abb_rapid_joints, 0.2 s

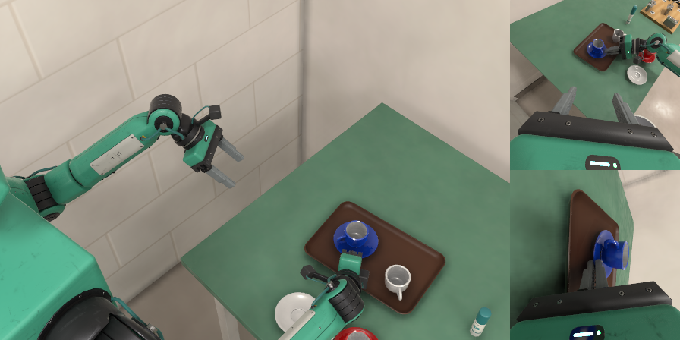R joints 9 6 6 82 -136 44 -137, 687 -271 22, 78 34 -52, 48 21 85, 3. L joints 31 15 -30 103 -130 82 -22, 610 20 228, 28 -62 -73, -90 -43 1, 71. Torso joints 770. Camera -41 -619 1326, 48 42 -77, 62 -79 -5
T_ROB_R: MoveAbsJ [9.3,6.1,6.2,81.8,-136.5,43.6,-137.1], vmax, fine, tool0;
T_ROB_R: g_MoveTo 3.4;
T_ROB_L: MoveAbsJ [31.0,14.7,-30.1,103.3,-130.4,82.0,-22.4], vmax, fine, tool0;
T_ROB_L: g_MoveTo 70.9;
Set_torso [770.4];

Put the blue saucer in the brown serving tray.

T_ROB_R: MoveAbsJ [9.3,6.0,6.2,82.2,-137.4,44.3,-136.2], vmax, fine, tool0;
T_ROB_R: g_MoveTo 13.4;
